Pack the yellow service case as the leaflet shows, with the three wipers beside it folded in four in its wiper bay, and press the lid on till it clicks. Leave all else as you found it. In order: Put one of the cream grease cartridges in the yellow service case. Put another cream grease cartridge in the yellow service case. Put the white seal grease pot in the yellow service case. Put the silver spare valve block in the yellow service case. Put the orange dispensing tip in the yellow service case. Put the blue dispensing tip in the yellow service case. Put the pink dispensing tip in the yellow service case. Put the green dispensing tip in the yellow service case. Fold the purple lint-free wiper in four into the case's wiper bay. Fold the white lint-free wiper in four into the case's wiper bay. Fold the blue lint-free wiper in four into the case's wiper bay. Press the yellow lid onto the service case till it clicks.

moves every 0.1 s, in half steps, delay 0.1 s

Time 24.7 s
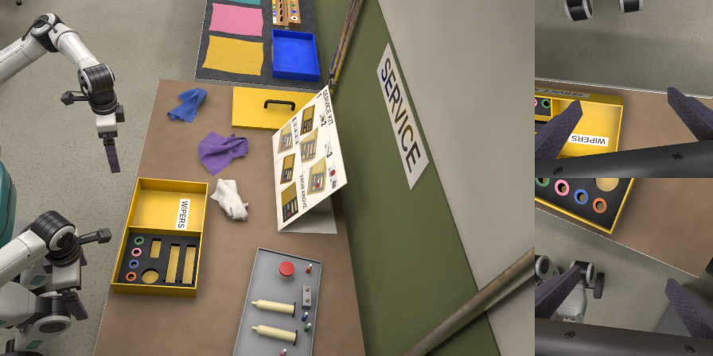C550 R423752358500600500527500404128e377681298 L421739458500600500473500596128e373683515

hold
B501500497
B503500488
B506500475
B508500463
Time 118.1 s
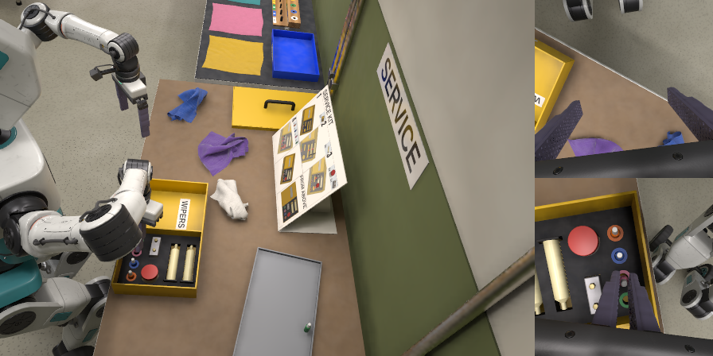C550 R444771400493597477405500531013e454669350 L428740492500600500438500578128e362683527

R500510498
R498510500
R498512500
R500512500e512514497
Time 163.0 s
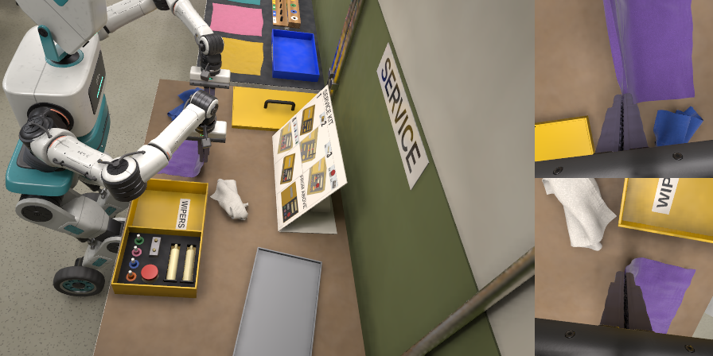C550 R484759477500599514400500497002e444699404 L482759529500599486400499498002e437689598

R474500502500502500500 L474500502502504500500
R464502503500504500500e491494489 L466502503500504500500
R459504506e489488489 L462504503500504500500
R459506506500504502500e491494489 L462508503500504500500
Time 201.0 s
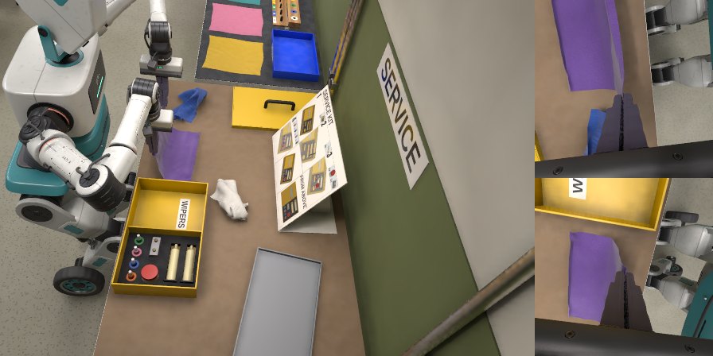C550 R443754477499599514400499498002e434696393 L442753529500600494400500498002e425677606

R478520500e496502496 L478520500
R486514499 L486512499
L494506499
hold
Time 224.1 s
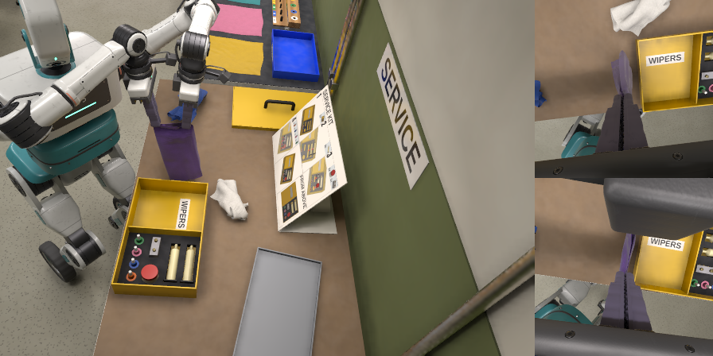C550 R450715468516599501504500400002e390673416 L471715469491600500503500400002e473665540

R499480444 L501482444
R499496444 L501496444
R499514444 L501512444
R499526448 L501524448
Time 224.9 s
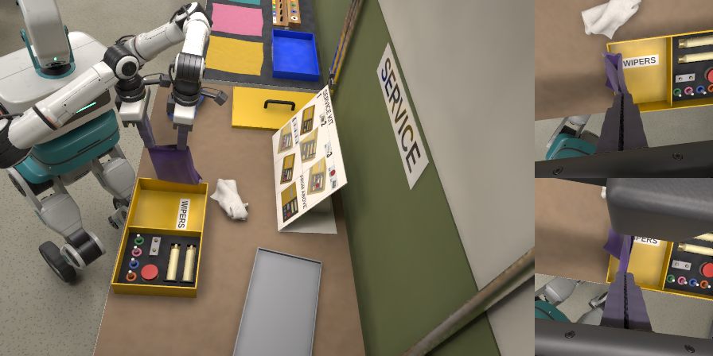C550 R450719450516599501504500400002e385679404 L470719451491600500503501400002e471667524

R498512500 L500512500
hold
hold
hold
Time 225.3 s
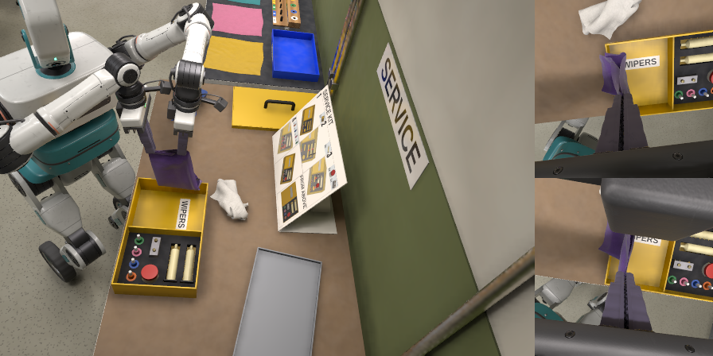C550 R450723450516599501503500400002e385680403 L471723451491600500503500400002e472667525

hold
hold
R499500494 L501500494
R499502488 L501500488
R498504480 L500502478
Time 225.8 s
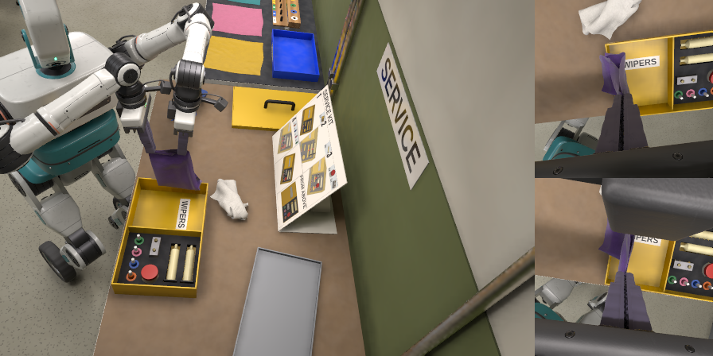C550 R450723449516599501503500400002e385681402 L471723450491600500503500400002e472667524

R498504472 L501504470
R499506468 L499506468
R499512470 L501510468
R500518474 L500518472
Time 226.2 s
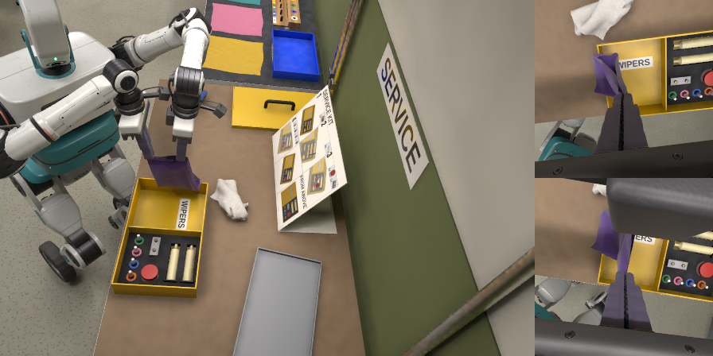C550 R450724444516599501503500400002e383682400 L470724445491600500503500400002e470668518

R500524476 L502524476
R500528476 L502526476
R500528476 L502528476
R500528478 L502528478
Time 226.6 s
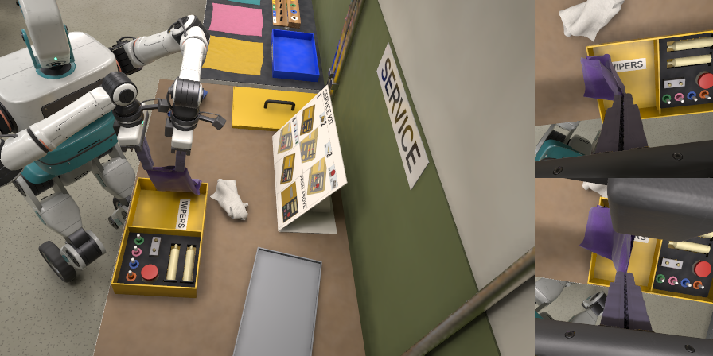C550 R450729438515599501503500400002e381686395 L470729438491600500503500400002e470671512

R500528478 L502528478
R500528482 L502528480
R500530482e493510489 L502530482
R500530482 L502530482
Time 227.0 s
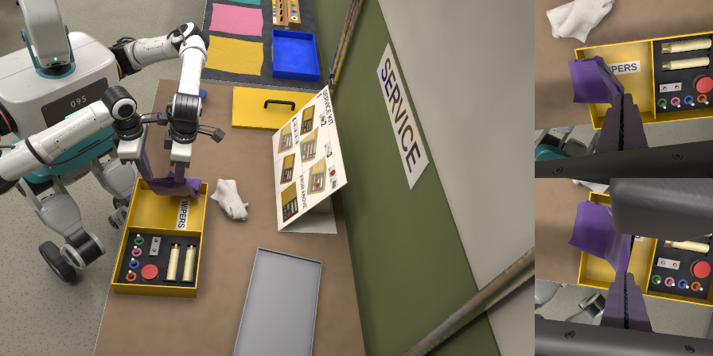C550 R450736433515599501503500400002e379690392 L470735434491600500503500400002e470675508

R499528484 L501528484
R499520490 L501520488
R499512494 L501512492
L500506496
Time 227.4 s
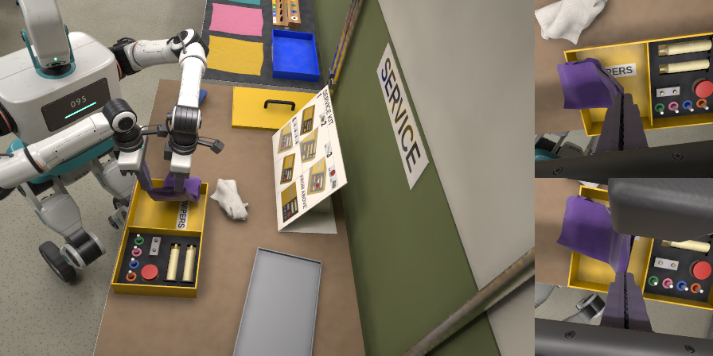C550 R450741430516599501503500400002e378692390 L471740431491600500503500400002e470677505

R500502498
hold
hold
hold
R500494502 L502494502
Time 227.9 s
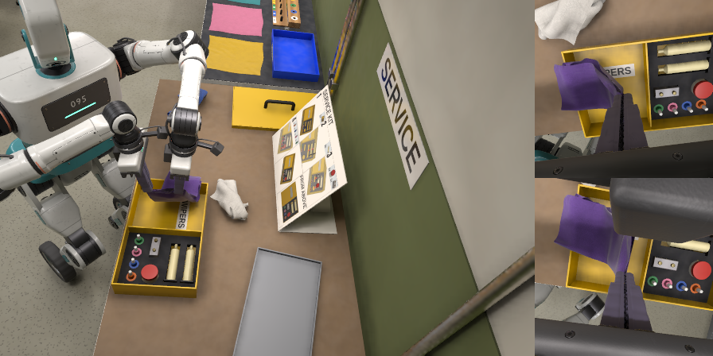C550 R450741430515599501503500400002e378692390 L471741430491600500503500400002e470677505

R500488504 L502488504
R497478506 L499478506
R497470508 L499470508
R499466510 L501464510
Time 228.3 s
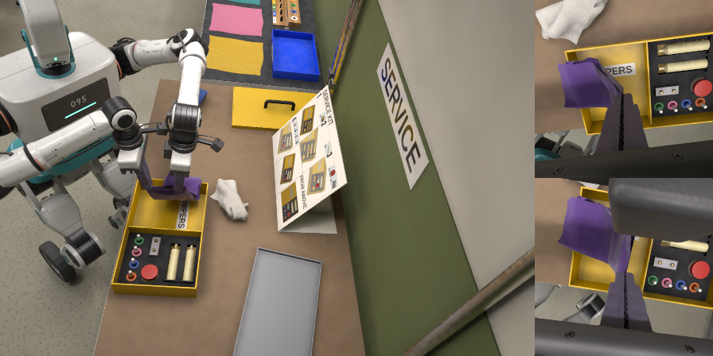C550 R450738431516599501503500400002e378691391 L470738431491600500503500400002e470676506

R499464510 L501464510
R499462510 L501464508
R499464510 L501464508
R499464508 L501462510
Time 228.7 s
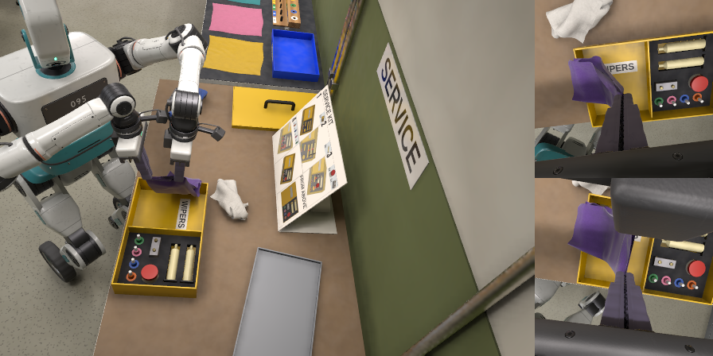C550 R450729433516599501503500400002e379686394 L471729434491600500503500400002e468673508

R499464508 L501464510
R499464510 L499464510
R499464512 L499464510
R499466512 L501466512
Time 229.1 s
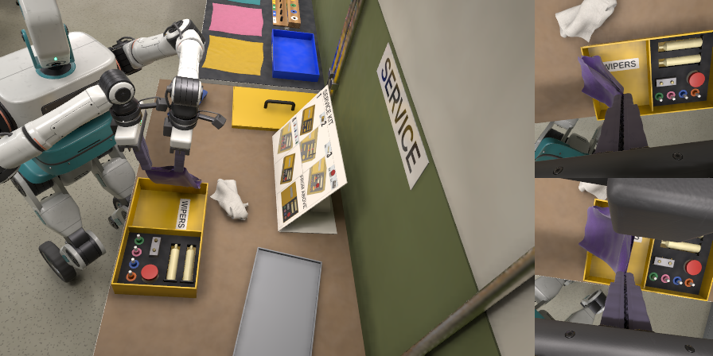C550 R450722435516599501503500400002e380683396 L470722435491600500503500400002e467671508

R499470516 L501470516
R500474524 L500474524
R500480528 L499480530
R497490530 L501490530
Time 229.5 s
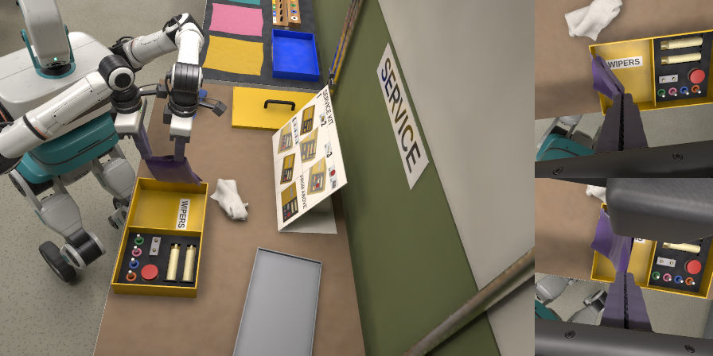C550 R450716439515599501504500400002e382679400 L470716440491600500503500400002e466668511

R498502528 L500502528
R498518526 L500518526e509494533
R498528524e504502502 L500526524
R498530518 L500530518
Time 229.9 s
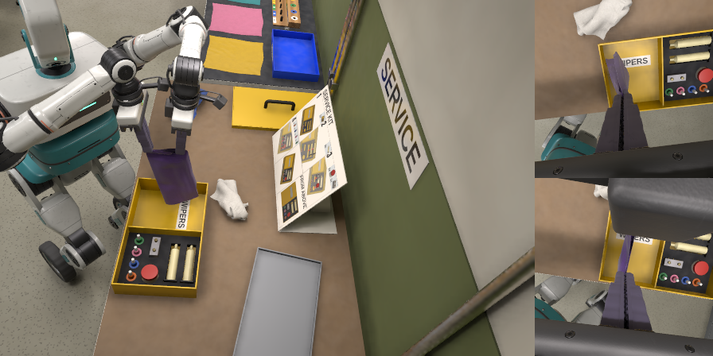C550 R449718446515599501503500400002e384679402 L470718446491600500503500400002e469666520

R499528514 L501530512
R499524508 L501524508
R500516504 L500516504
L500508502
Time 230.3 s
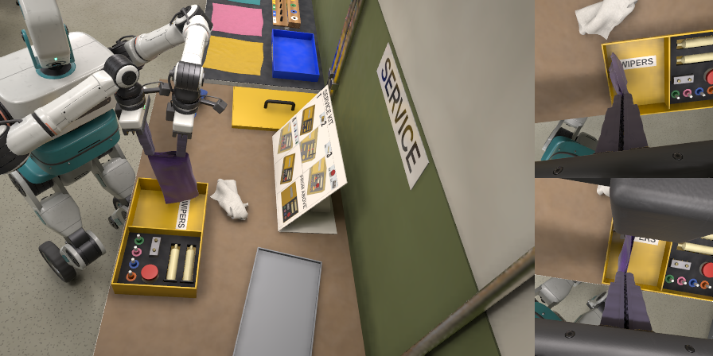C550 R449723448515599501503500400002e384680402 L470723448491600500503500400002e471667523

R498502500
hold
hold
R500500500
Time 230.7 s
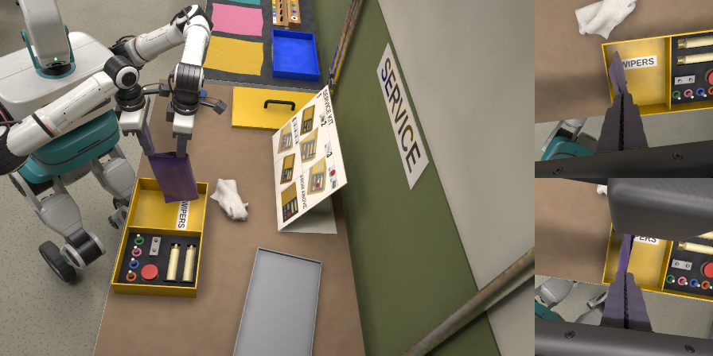C550 R449723448516599501503500400002e384680402 L470723448491600500503500400002e471668523

hold
hold
hold
hold
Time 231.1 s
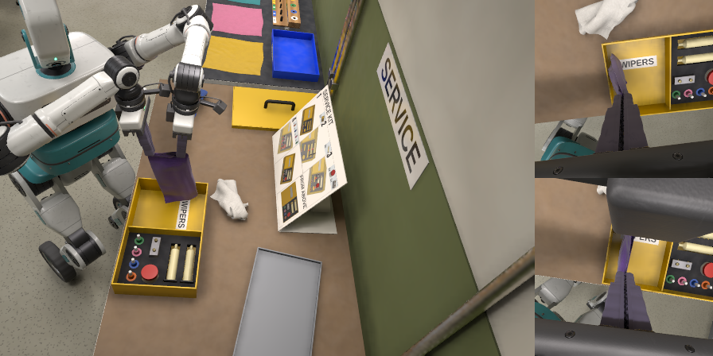C550 R449723448515599501503500400002e384680402 L470723448491600500503500400002e471668523

hold
hold
hold
R500506498 L500506498
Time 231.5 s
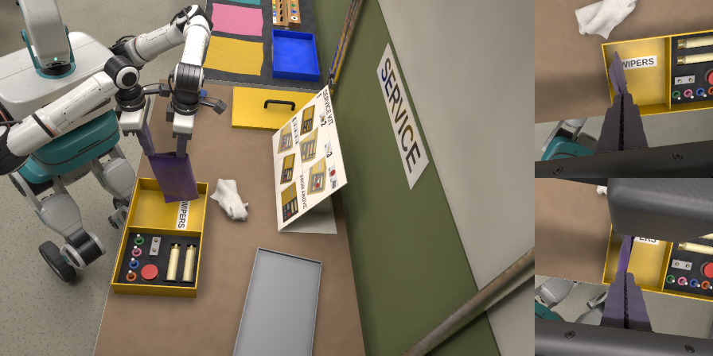C550 R449723448515599501503500400002e384680402 L470723448491600500503500400002e471668523

R498512496 L500512496
R499522492 L503522492
R499530488 L501530488
R500532482 L502532480
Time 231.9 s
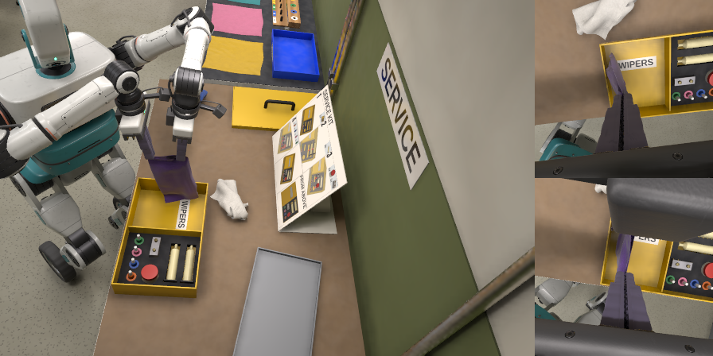C550 R449728446516599501503500400002e384683399 L470728447491600500503500400002e472669521

R500528474 L502528472
R501526470 L503526470
R501526468 L503526470
R501526468 L503526468
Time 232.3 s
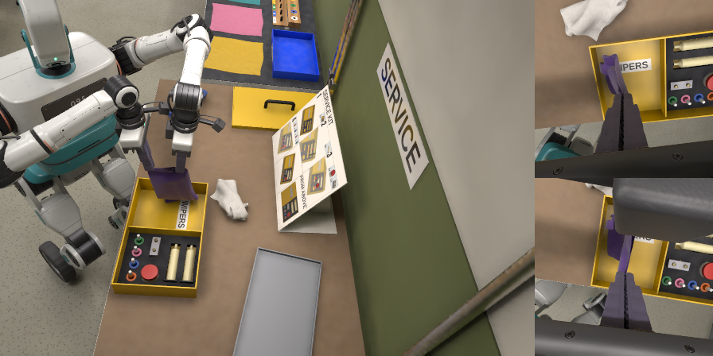C550 R450734440515599501503500400002e382687395 L470734441491600500503500400002e472672515

R501526470 L501526468
R499528470 L503526468
R499526468 L503526468
R501526468 L503526468
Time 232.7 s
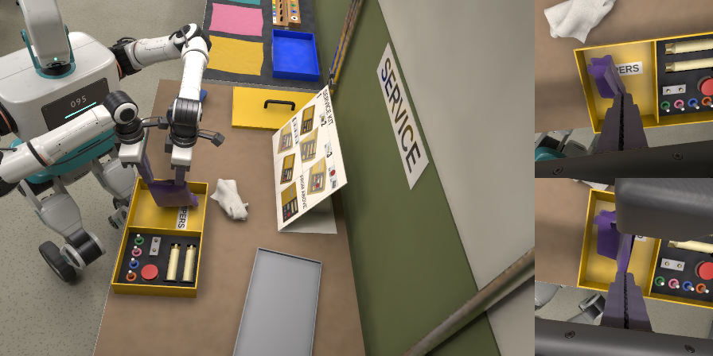C550 R450740433516599501503500400002e379691391 L470739434491600500503500400002e471676508

R501528470 L503526470
R501528470 L501528470
R499528470 L501528470
R499528470 L503528470
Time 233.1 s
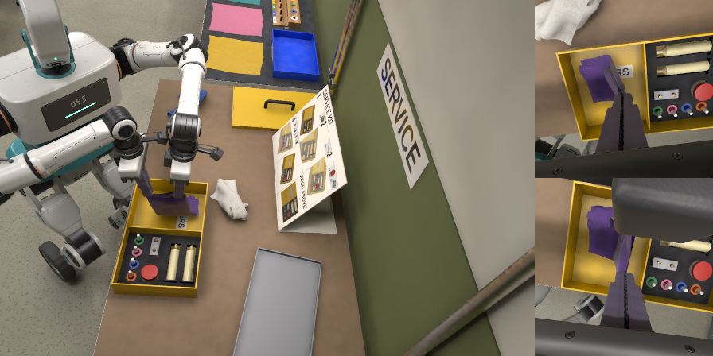C550 R450746427515599501503500400002e377695388 L471746427491600500503501400002e470680502

R500528472 L503528470
R500528472 L503528470
R500528472 L503528470
R500528472 L502528472
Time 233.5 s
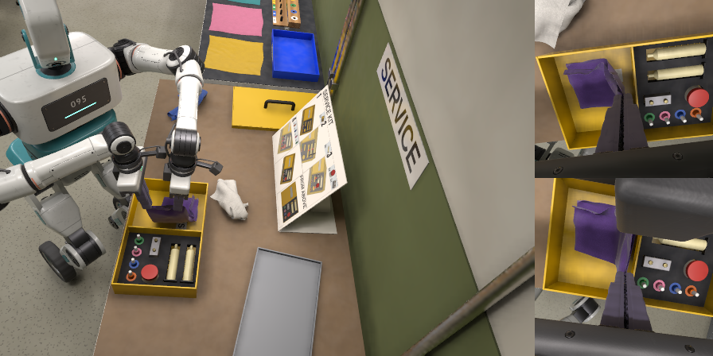C550 R450752421516599501504500400002e374699385 L471752421491600500503501400002e467685495

R500526472 L502524474
R500518480 L502518480
R499512488 L501512488
hold
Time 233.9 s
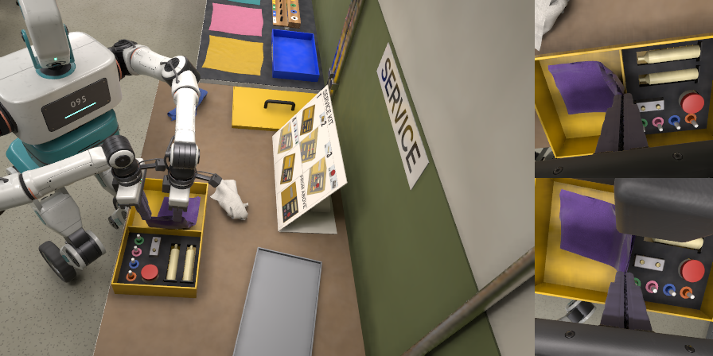C550 R450756416516599501503500400002e373701384 L471756416491600500503500400002e465689491

L502500498
hold
L500500500
hold
hold
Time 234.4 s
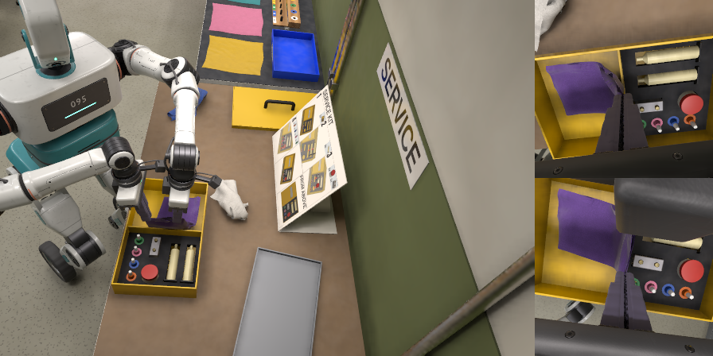C550 R450756416516599501503500400002e372702384 L471756416491600500503500400002e465689490

hold
R502500504 L504500504498500500500
R503500510496502502500 L505500510496500500500
R504502520492502501500e517484514 L508502521492500499500
R506504529488502501500 L510502529488500499500
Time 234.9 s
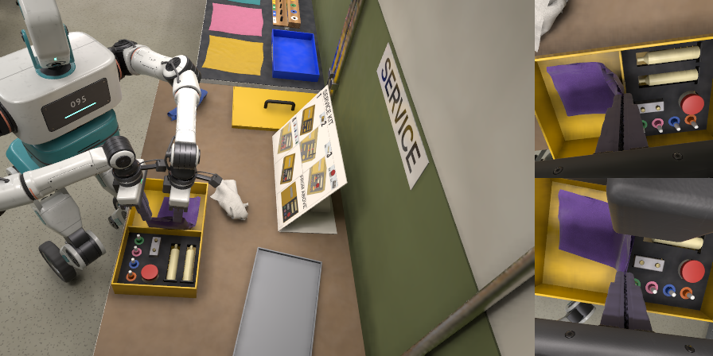C550 R451756417515599500503499400002e374701384 L471756417491600499503499400002e467688493

R507504531486502499500 L509504533486498499500
R509506533486502499500 L509506533486498499500
R509510531486502501500 L511510533484498499500
R510512529484502501500 L513512531484498501500
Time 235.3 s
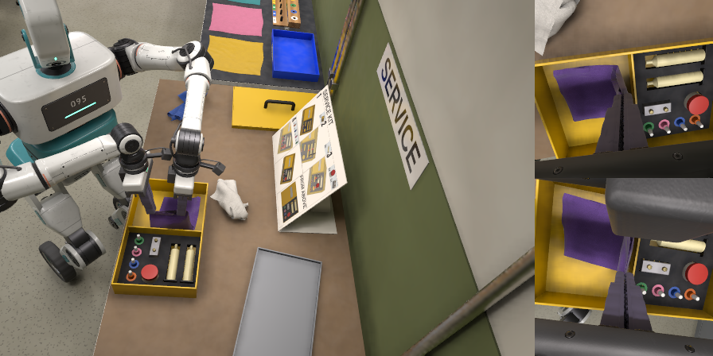C550 R453758424516598489501488401002e381697390 L473757424492599488504488401002e477683510

R509512531484502501500 L511514531484498501500e525492564
R510514529484502501500 L511514531484498499500
R508516527484502499500 L511514531484498499500
R508518527486502499500 L512516529484500501500
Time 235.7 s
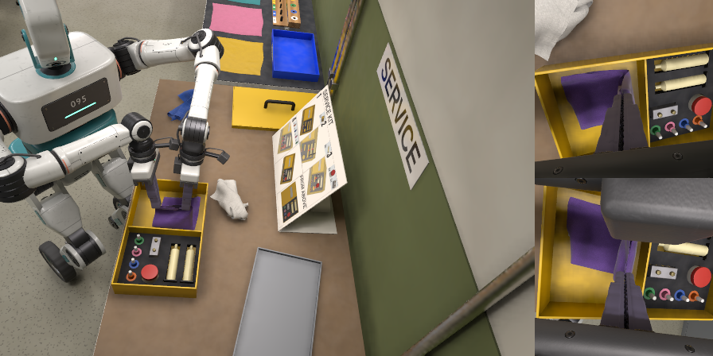C550 R455761431515596477500476403002e389695398 L476760431492597475505476403002e482683523

R508520527486502501500 L510520527486500501500
R506524525486502501500 L508524527486498499500
R506526523486502499500 L508526527486498499500
R504526522486502499500 L508524525486498499500
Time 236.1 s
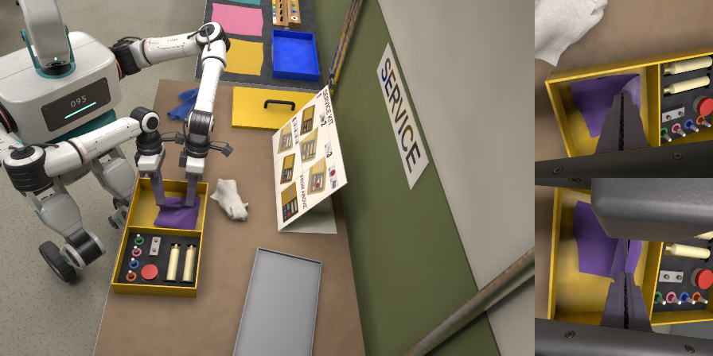C550 R457765436516593466498466406002e396695405 L478765437493593465506465406002e485685535

R504526522486502501500 L508526523486498499500
R504528520486502501500 L506528523486498499500
R504530520488504501500 L506530521486498499500
R505528516488502499500 L505526516488500499500
